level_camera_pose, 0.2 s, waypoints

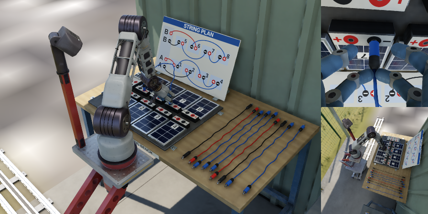R -22 1174 1728, 37 81 45, -77 0 63, 43, tips 18 -29 147, 18 30 147, -18 8 142, -18 -9 142. Camera 1267, -3 58 81, 100 6 0
R494793682537581545423500563043t500500500i500500500m500500500r500500500

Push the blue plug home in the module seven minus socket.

R494797682537582544423500563043m500483491r500518491
